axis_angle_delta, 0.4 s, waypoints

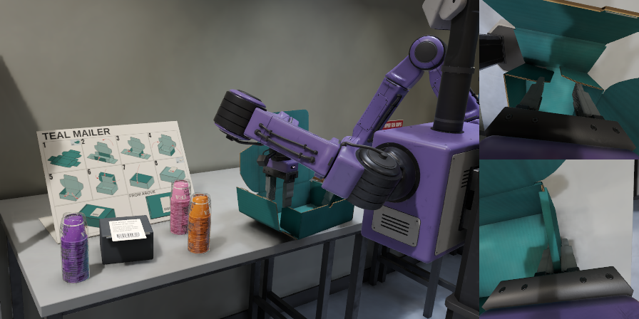R 458 -138 830, 35 1 -94, 2 -100 0, 13. L 455 98 888, -3 0 -100, 100 0 -3, 56. Base. Camera -429 1008 1347, 73 -63 -26, -64 -77 5

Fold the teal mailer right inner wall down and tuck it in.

right position: 0.5 0.0 -1.0; rotation: -0.36 -0.88 -0.31 0.4; gripper: 1.1
left position: 0.0 0.0 -0.1; rotation: -0.15 -0.99 0.05 0.1; gripper: 5.6
base: 0.0 0.0 0.0
